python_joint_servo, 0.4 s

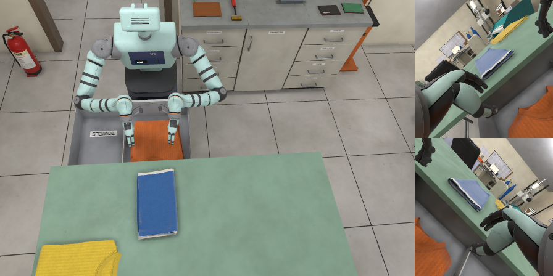R joints 57 36 -39 117 52 -110 95, 562 -91 881, 24 4 -97, 97 4 24, 41, tips 12 13 104, 18 66 105, 3 66 105. L joints 55 43 -39 120 52 -101 96, 559 105 883, 24 -14 -96, -97 1 -25, 41, tips 12 -12 105, 18 -66 105, 3 -66 105. Torso joints 173. Base. Camera 1347 145 2289, -48 10 -87, 9 99 6
right.servo_j([0.988, 0.636, -0.686, 2.040, 0.913, -1.922, 1.652])
right.gripper.move(0.041)
right.move_thumb(0.012, 0.013, 0.104)
right.move_index(0.018, 0.066, 0.105)
right.move_middle(0.003, 0.066, 0.105)
left.servo_j([0.961, 0.751, -0.685, 2.086, 0.916, -1.757, 1.679])
left.gripper.move(0.041)
left.move_thumb(0.012, -0.012, 0.105)
left.move_index(0.018, -0.066, 0.105)
left.move_middle(0.003, -0.066, 0.105)
torso.move(0.173)
base.move(0.000, 0.000, 0.000)

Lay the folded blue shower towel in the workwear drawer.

right.servo_j([1.111, 0.588, -0.729, 1.762, 0.781, -1.583, 1.468])
right.gripper.move(0.046)
right.move_thumb(0.012, 0.010, 0.104)
right.move_index(0.018, 0.069, 0.105)
right.move_middle(0.003, 0.068, 0.105)
left.servo_j([0.961, 0.758, -0.629, 1.858, 0.805, -1.258, 1.423])
left.gripper.move(0.046)
left.move_thumb(0.012, -0.010, 0.105)
left.move_index(0.018, -0.068, 0.105)
left.move_middle(0.003, -0.068, 0.105)
